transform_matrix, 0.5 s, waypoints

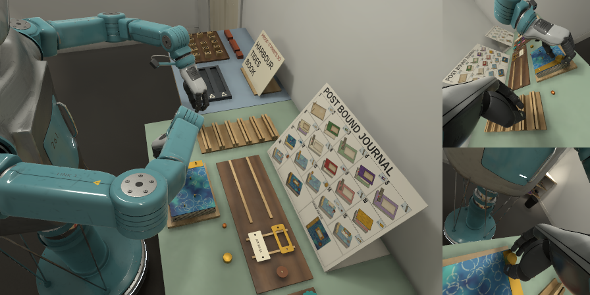R 419 -57 64, 8 -11 -99, -62 77 -14, 31, tips 15 24 124, 21 70 125, 4 69 125. L 539 117 127, 0 0 -100, -47 88 0, 5, tips 15 -37 124, 21 -57 126, 4 -57 125. Base. Camera 425 -648 781, 17 65 -74, 97 -25 1
right matrix: -0.777 -0.624 0.083 0.419 -0.630 0.769 -0.111 -0.057 0.005 -0.138 -0.990 0.064; gripper: 0.031; thumb: 0.015 0.024 0.124; index: 0.021 0.070 0.125; middle: 0.004 0.069 0.125
left matrix: -0.884 -0.467 0.002 0.539 -0.467 0.884 0.001 0.117 -0.002 0.000 -1.000 0.127; gripper: 0.005; thumb: 0.015 -0.037 0.124; index: 0.021 -0.057 0.126; middle: 0.004 -0.057 0.125
base: 0.000 0.000 0.000

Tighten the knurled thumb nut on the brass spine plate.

right matrix: 0.299 -0.944 0.136 0.418 -0.954 -0.296 0.042 -0.057 0.001 -0.143 -0.990 0.064; gripper: 0.030; thumb: 0.015 0.025 0.124; index: 0.021 0.069 0.125; middle: 0.004 0.068 0.125
left matrix: -0.884 -0.467 0.002 0.538 -0.467 0.884 0.001 0.117 -0.002 0.000 -1.000 0.127; gripper: 0.004; index: 0.021 -0.057 0.125
